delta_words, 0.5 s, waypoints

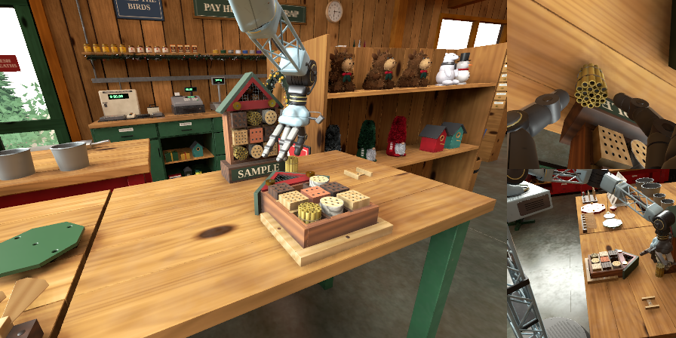R 133 237 844, -10 99 4, -65 -4 -76, 60, tips 0 -42 175, 30 125 157, 0 40 178, -30 124 157. Base. Camera 325, -2 33 94, 100 5 0

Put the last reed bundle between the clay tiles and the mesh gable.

R down 12 tipaway 0 open 1t500499500i500500500m500500500r500500500
